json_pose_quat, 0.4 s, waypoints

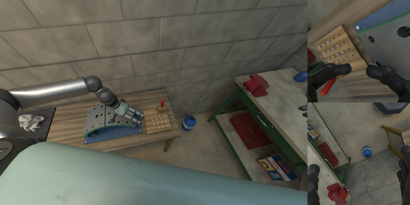R 359 -490 1360, 0 0 -100, 0 100 0, 126, tips 0 -75 145, 23 74 147, 0 74 147, -23 74 147. L 423 228 997, 6 -32 -95, 24 93 -30, 21, tips 0 20 129, 23 -103 129, 0 -18 131, -23 -103 129. Base. Head 10 56. Camera 125 14 1651, 55 10 -83, 17 -98 0
{"right": {"position": [0.359, -0.490, 1.360], "rotation": [0.001, 0.000, -1.000, 0.001], "gripper": 0.126, "thumb": [0.000, -0.075, 0.145], "index": [0.023, 0.074, 0.147], "middle": [0.000, 0.074, 0.147], "ring": [-0.023, 0.074, 0.147]}, "left": {"position": [0.423, 0.228, 0.997], "rotation": [0.048, 0.113, 0.980, -0.157], "gripper": 0.021, "thumb": [0.000, 0.020, 0.129], "index": [0.023, -0.103, 0.129], "middle": [0.000, -0.018, 0.131], "ring": [-0.023, -0.103, 0.129]}, "base": [0.000, 0.000, 0.000], "head": [0.174, 0.978]}

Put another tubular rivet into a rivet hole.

{"right": {"position": [0.358, -0.491, 1.360], "rotation": [0.001, 0.000, -1.000, 0.000]}, "left": {"position": [0.452, 0.115, 0.899], "rotation": [0.015, 0.165, 0.985, -0.048], "middle": [0.000, -0.019, 0.131]}, "head": [0.172, 0.978]}
